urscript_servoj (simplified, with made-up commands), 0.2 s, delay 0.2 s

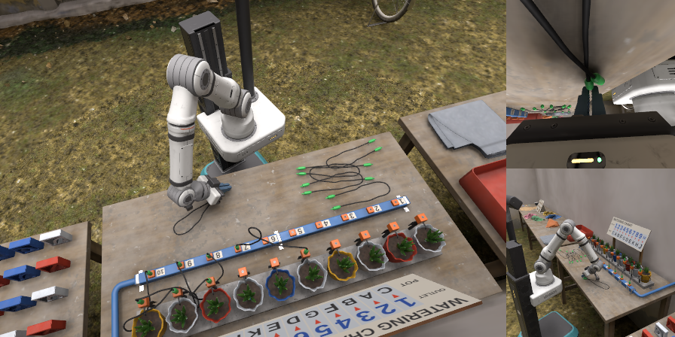R joints 55 31 119 23 73 15, 311 -210 25, -6 72 -69, -100 -9 0, 4. Torso joints 407. Base. Camera 802 -364 969, -45 26 -85, 56 83 -5
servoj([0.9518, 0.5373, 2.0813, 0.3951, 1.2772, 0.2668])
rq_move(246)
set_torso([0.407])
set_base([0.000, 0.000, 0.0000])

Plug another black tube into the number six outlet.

servoj([0.9768, 0.4968, 2.1039, 0.2870, 1.3150, 0.1985])
rq_move(255)
set_base([0.000, 0.000, -0.0004])
